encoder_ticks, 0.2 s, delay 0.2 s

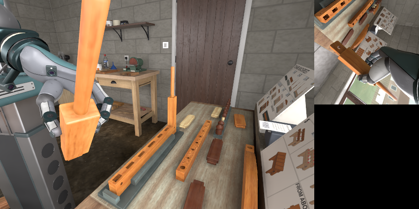R joints -81 23 128 -26 -74, 177 539 1093, 66 46 -59, -66 74 -16, 36, tips 15 20 125, 21 71 125, 4 71 126. Torso joints 756. Base. Camera 360 692 1199, -92 -16 -34, -16 99 -2
1130,2308,3505,1748,1204,36,15,20,125,21,71,125,4,71,126,756,0,0,2048

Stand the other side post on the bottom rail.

1080,2393,3584,1459,1148,21,17,39,121,21,57,121,5,65,124,756,0,0,2048
